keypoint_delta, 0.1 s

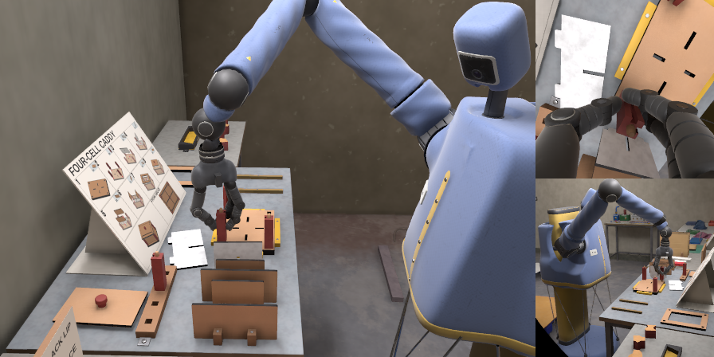R -120 585 994, 5 100 2, 93 -5 36, 6, tips 0 -15 175, 15 5 174, -15 22 179. Base. Camera 671, 0 42 91, 100 -1 0

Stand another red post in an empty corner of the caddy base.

R500508499505500503495501498t500510496i500500500m500482493 B500500500
